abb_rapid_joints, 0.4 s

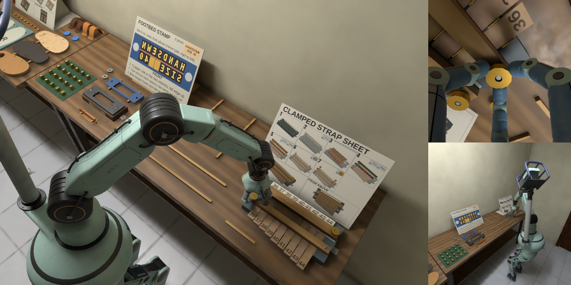R joints 38 38 89 7 45 -156, 422 -346 885, 1 -1 -100, -39 92 -1, 24, tips 0 -22 145, 17 10 144, -17 10 144. Torso joints 268. Base. Camera -121 -605 1954, 47 39 -79, 64 -77 0
MoveAbsJ [38.1,38.5,89.4,7.1,45.3,-155.9], vmax, fine, tool0;
g_MoveTo 24.5;
Set_thumb [0.0,-21.5,144.7];
Set_index [17.2,9.7,144.4];
Set_middle [-16.8,9.8,144.1];
Set_torso [268.3];
Set_base [0.0,0.0,0.0];

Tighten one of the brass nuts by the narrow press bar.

MoveAbsJ [38.0,38.5,89.4,7.1,45.3,-153.1], vmax, fine, tool0;
g_MoveTo 8.7;
Set_thumb [0.0,-12.3,141.8];
Set_index [4.9,2.5,138.4];
Set_middle [-4.6,2.7,138.2];
